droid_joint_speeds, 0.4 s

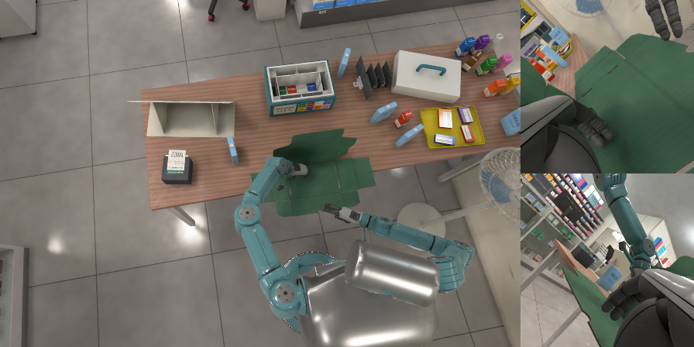R joints 15 46 -59 114 -11 -6 41, 358 -50 798, 34 48 -81, 46 67 59, 60, tips 15 9 124, 21 84 125, 4 84 126. L joints 76 21 -94 57 115 -47 -65, 547 70 797, 0 -1 -100, -9 100 -1, 60, tips 16 -7 124, 22 -83 125, 4 -83 125. Torso joints 303. Base. Camera 134 309 2278, 29 -5 -96, -15 -99 0

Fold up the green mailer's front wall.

[0.03, 0.00, -0.01, -0.02, 0.01, 0.01, 0.01, 0.37, 0.000, 0.000, 0.000, 0.000, 0.000, 0.000, 0.000, 0.000, 0.000, 0.00, 0.00, 0.00, 0.00, 0.00, 0.00, 0.00, 0.38, -0.004, -0.005, -0.001, -0.002, -0.005, 0.000, 0.000, 0.000, 0.000, 0.000, 0.000, 0.000, 0.000]
